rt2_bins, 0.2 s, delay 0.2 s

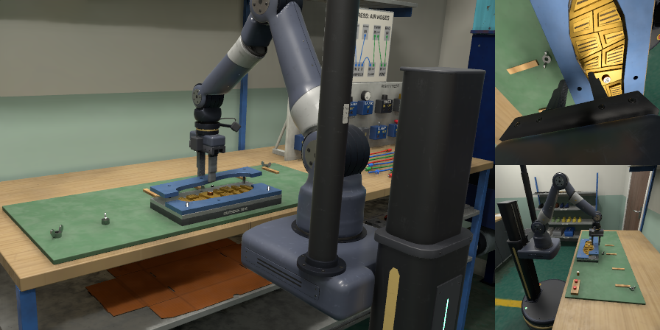R 502 23 85, 0 0 -100, -100 0 0, 42. Base. Camera -616 796 457, 75 -62 -24, -63 -78 4

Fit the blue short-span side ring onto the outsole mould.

0 128 128 124 127 128 127 186 128 128 128
